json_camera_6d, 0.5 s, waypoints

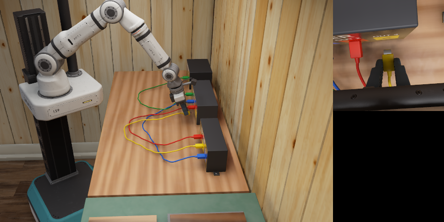R 94 1 1712, 33 80 50, 3 52 -85, 20. Base. Camera 935, 0 -86 -51
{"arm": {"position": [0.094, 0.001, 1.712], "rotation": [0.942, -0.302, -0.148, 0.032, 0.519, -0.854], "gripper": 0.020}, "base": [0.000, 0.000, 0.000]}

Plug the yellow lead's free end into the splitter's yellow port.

{"arm": {"position": [0.100, 0.002, 1.713], "rotation": [0.941, -0.306, -0.148, 0.034, 0.519, -0.854], "gripper": 0.000}, "base": [0.001, 0.000, 0.000]}
